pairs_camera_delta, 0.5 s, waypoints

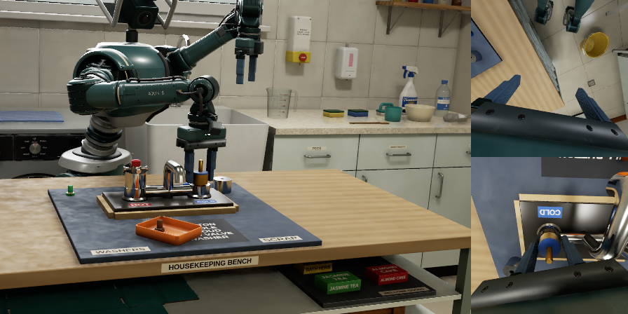R -85 47 1616, -6 98 21, -80 8 -59, 47. L 31 -236 2048, -6 98 20, 31 -17 94, 110. Base. Camera 458, 6 -98 -20

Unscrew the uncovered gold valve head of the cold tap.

R: position x=+0 y=+0 z=-2 rotation rx=-3.2 ry=+49.5 rz=+10.6 | base forward=+0 left=+0 turn_left=+0.0
